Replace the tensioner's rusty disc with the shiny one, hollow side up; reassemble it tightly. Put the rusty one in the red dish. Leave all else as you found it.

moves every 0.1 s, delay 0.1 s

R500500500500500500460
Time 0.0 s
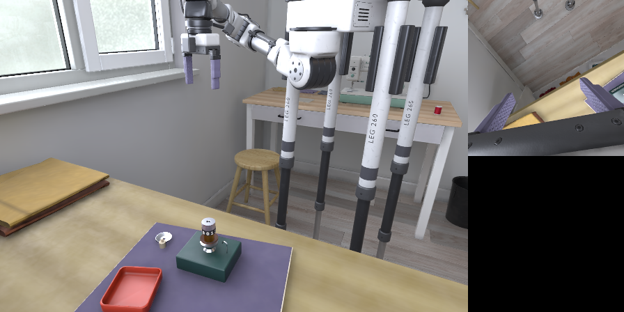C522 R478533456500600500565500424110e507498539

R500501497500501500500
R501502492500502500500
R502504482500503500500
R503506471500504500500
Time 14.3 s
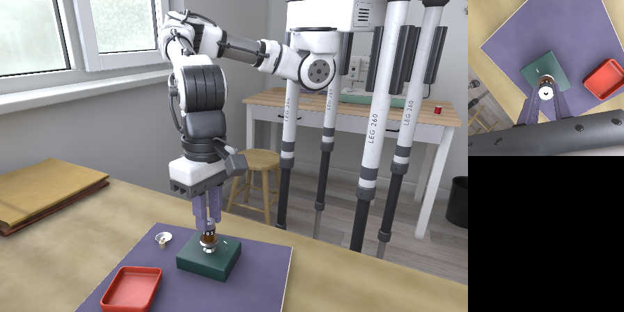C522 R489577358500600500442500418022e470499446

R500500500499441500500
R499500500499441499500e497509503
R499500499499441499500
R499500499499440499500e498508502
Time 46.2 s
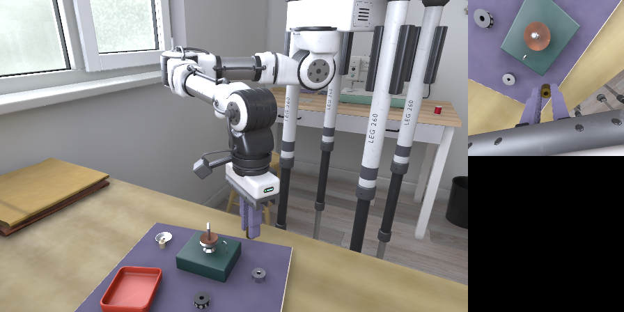C522 R508588366500600500455500589017e466520447

R500517500e499505498
R500510500e501506498
R499504500
hold
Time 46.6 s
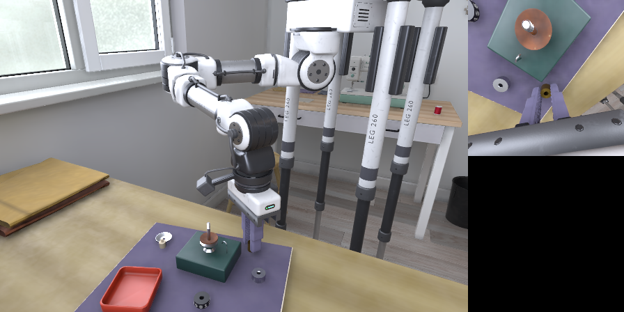C522 R509594366500600500455500589017e466523446

hold
R500501500500501500517
hold
hold
hold
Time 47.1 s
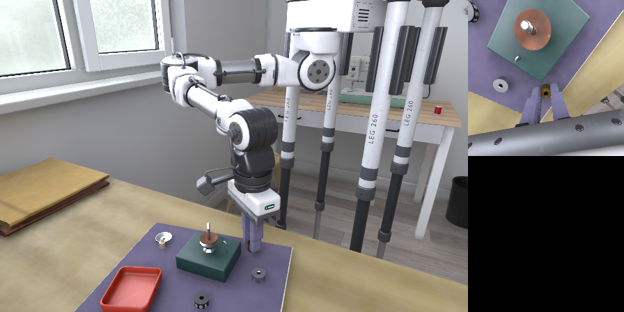C522 R509594366500600500456501590017e466524446

hold
hold
hold
hold
R499493500
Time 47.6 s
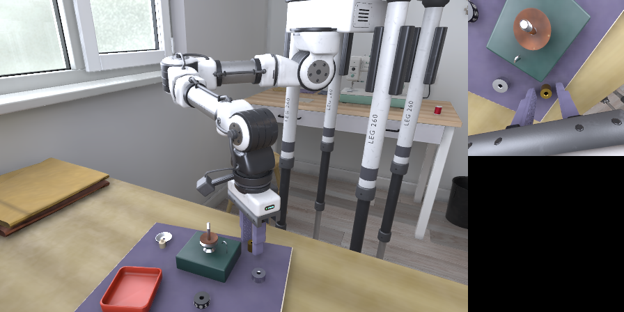C522 R509595366501600500456501590034e466524446

R499484500500499501511
R497471499
R492461497500500500500
R480457492e500479504
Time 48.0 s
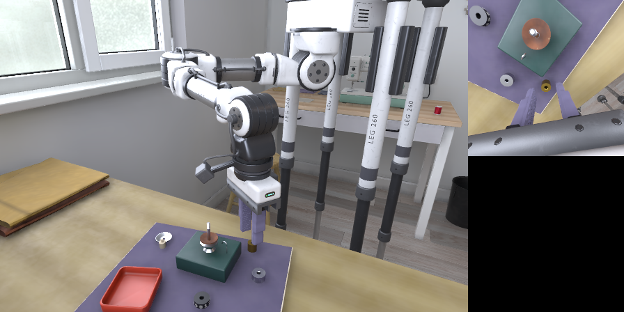C522 R508586366500600500455500589041e466521447

R468459487e501479502
R462472484e501487500
R462487485e501495498
R472500489e501499497
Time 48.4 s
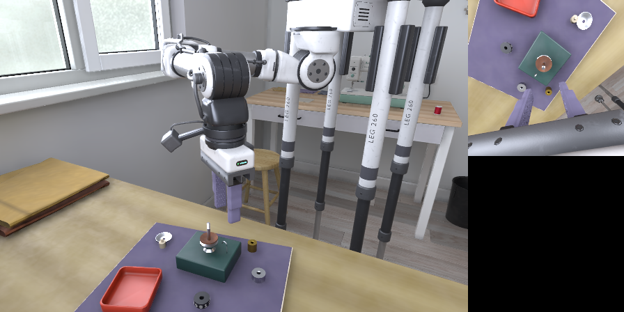C522 R495572361500600500455500590045e466513448

R483506494e500503499
R493505497
hold
hold
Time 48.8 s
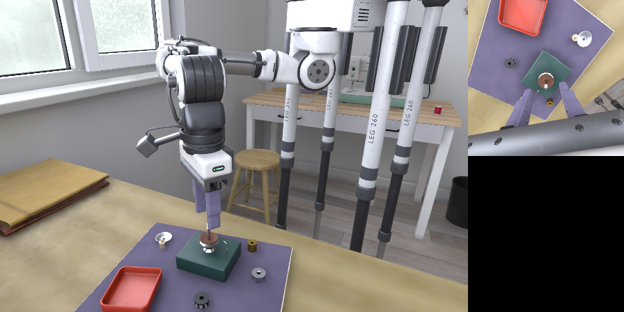C522 R488574358500600500455500590045e467514447

hold
R500507500
R500514500
R501522500
R500525500
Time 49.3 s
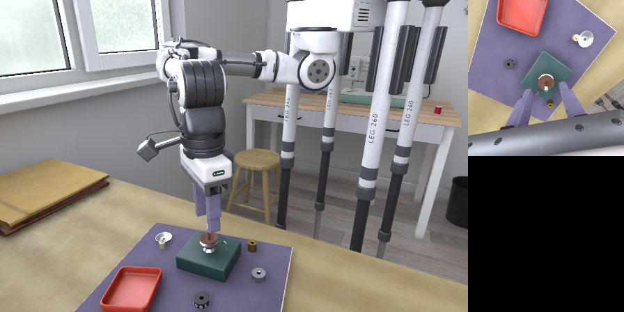C522 R489576358500600500455500590045e466516447

R500520500
R500511500e500501500
Re500499500
hold
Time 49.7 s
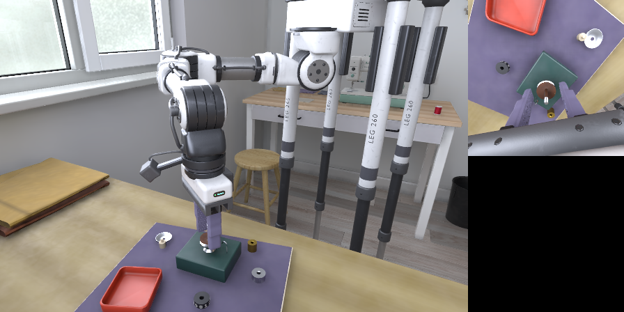C522 R489584358500600500455500590045e466520447

R500500500
R500501500500500500483
R500500500
hold
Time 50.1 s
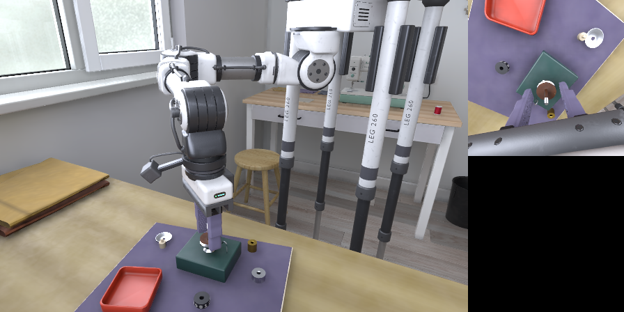C522 R489584358500600500455500590045e466520447

hold
hold
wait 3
R500497500
R500492500
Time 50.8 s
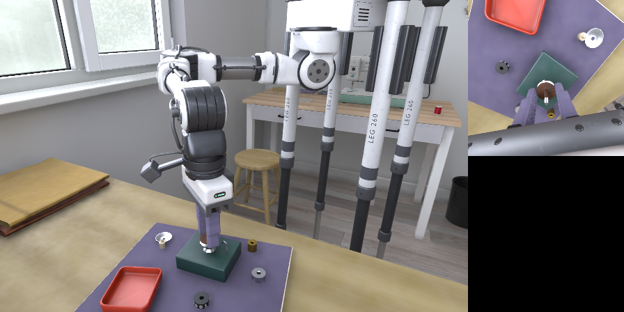C522 R489584358500600500455500589031e466520447

R500485500
R500480500
R500478500e501488499
R499479499e501487500
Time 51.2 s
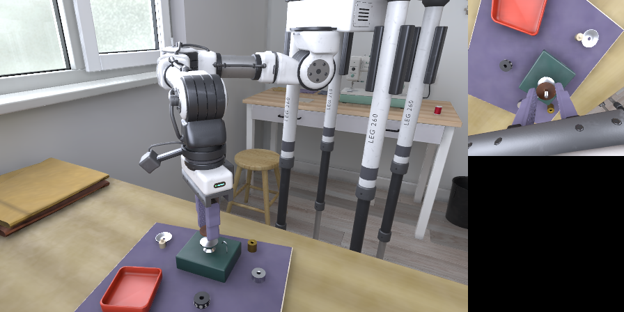C522 R489579358500600500455500590031e466517447

R493483496e502490496
R486489491500501500500e502494494
R476495485500502500500e502499491
R467499479500503500500e504500484
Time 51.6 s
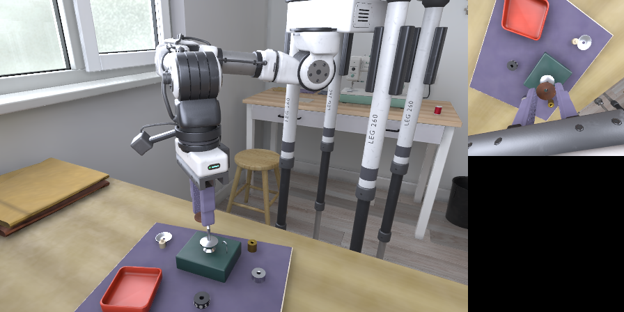C522 R486572357500600500456500590031e467513446

R461505475500503500500
R459511473500503500500
R460519474500503500500
R464527477499503500500e507515477
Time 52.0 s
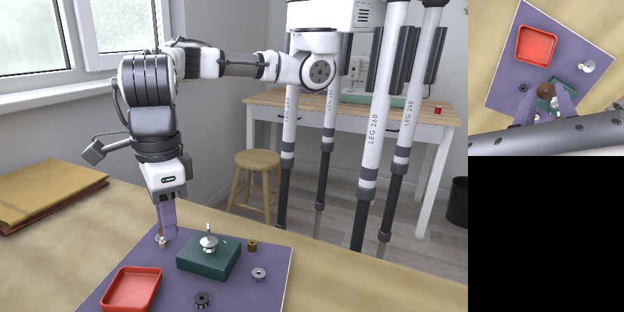C522 R471573347501600500459500591031e469515438

R474531483499503501500e507514483
R484529490499503501500e504513488
R493524495500502501500
R497513498500502500500
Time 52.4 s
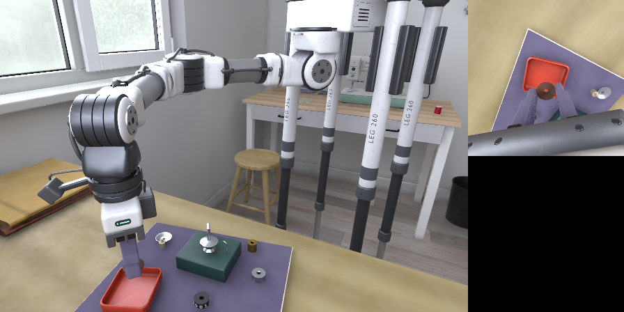C522 R460585340500600500463500593031e471522430

R499508500
hold
hold
hold
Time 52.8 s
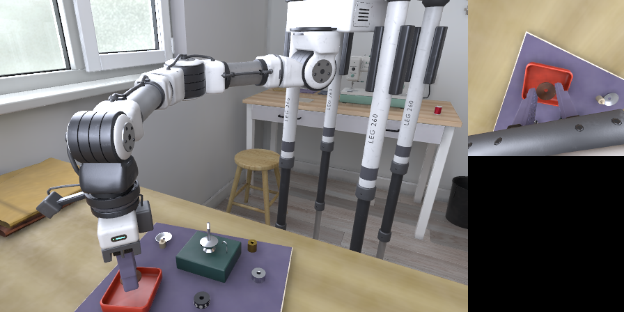C522 R459588340500600500465500594031e472524430

R500503500
R499507500
R500513500
R500515500
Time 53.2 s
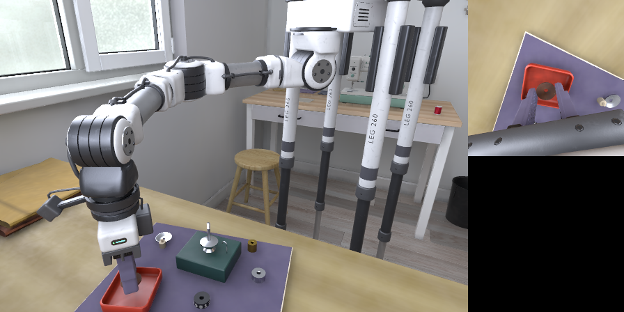C522 R459590340500600500465500594031e472524430

R500513500
R500509500
R500504500
hold
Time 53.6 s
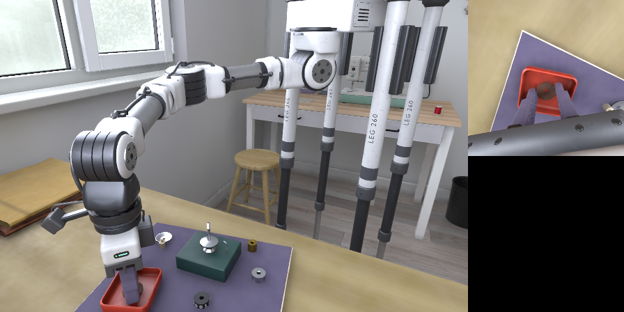C522 R459595340500600500465500594031e472527429

hold
R500500500500500500510
R500500500500500500507
hold
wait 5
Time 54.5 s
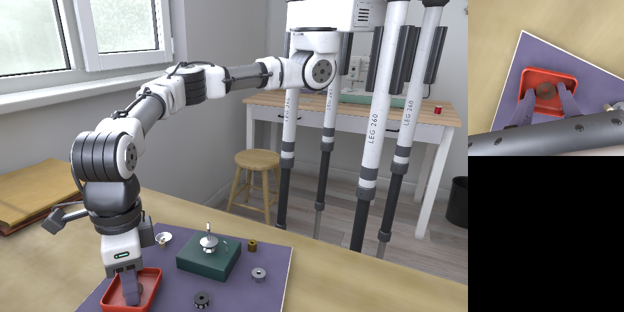C522 R459595340500600500465500594038e472528429

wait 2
R500497500
R500493500
R500488500
R500485501500499500507e497489503
R501486509500495500500
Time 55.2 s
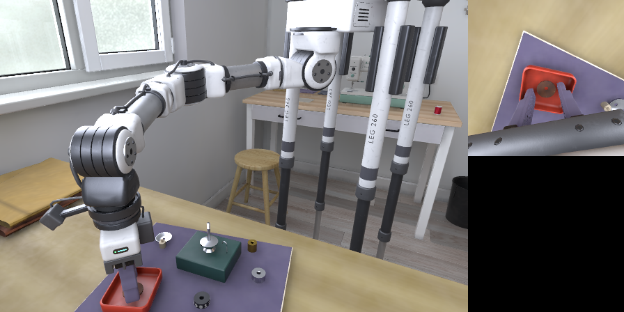C522 R459593340500600500465500594038e472526430

R502488518500489500500
R505492531500481500500
R507495542500475500500
R508498550500473500500e486496552
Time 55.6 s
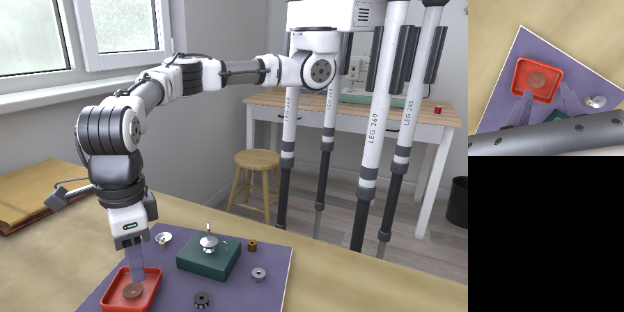C522 R460588347500600500451500587045e469523437

R508500552499472500500e489496553
R507504547500472500500e493499547
R506507539500473500500e496502538
R504509526500478499500e498502524
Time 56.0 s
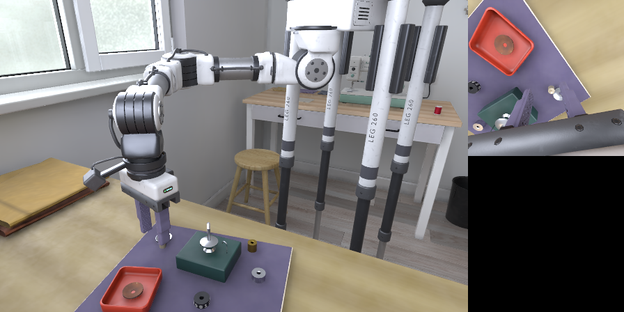C522 R463587367499600499422500562045e465522458

R502508515500484499500
R501505506501491500500
hold
hold
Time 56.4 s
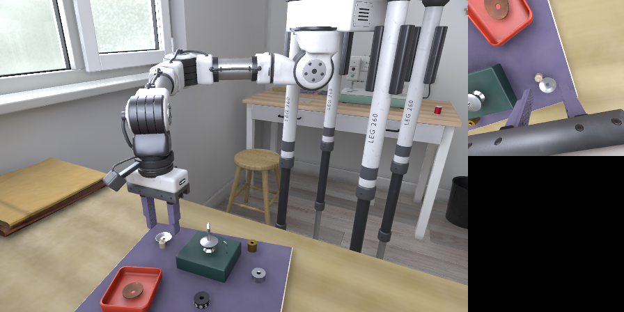C522 R464591374500600500409500542045e464523465

hold
R499502500
R498506500
R498510501
R499513501
